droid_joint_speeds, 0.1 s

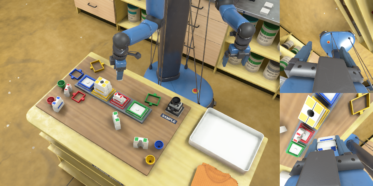R joints 47 -11 125 -8 -112 41, 248 -442 131, -7 -12 -99, -100 3 7, 60. L joints -10 -15 124 0 -109 -1, 330 172 107, 0 0 -100, -19 -98 0, 94. Torso joints 668. Base. Camera 1173 -580 1188, -58 16 -80, 27 96 0

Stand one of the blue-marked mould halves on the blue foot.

[0.67, 0.17, -0.08, 0.03, 0.04, -1.28, 0.43, 0.00, 0.00, 0.00, 0.00, 0.00, 0.00, 0.00, 0.000, 0.000, 0.000, 0.00]
